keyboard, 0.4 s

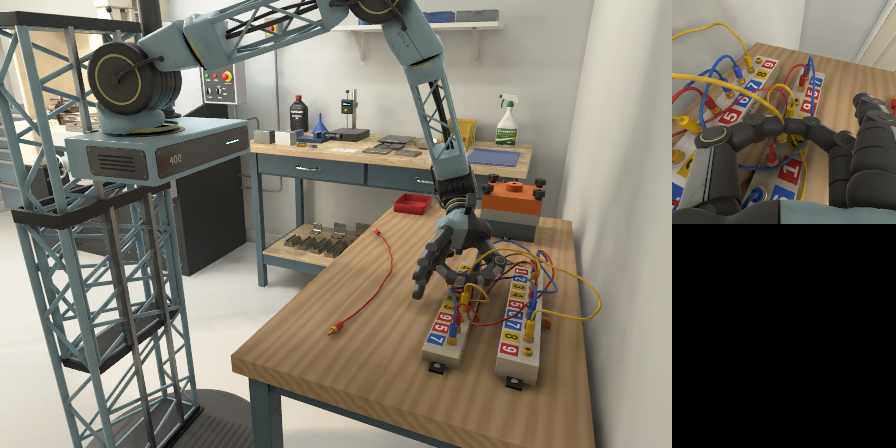R 254 406 770, -9 47 -88, -99 1 11, 0, tips 0 -11 155, 30 98 175, 0 6 157, -30 95 176. Base. Camera 1350, 0 35 94, 100 0 0

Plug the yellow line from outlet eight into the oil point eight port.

> r21 w1 thumb 0 -20 8 index 0 17 -10 middle 0 27 16 ring 0 17 -10
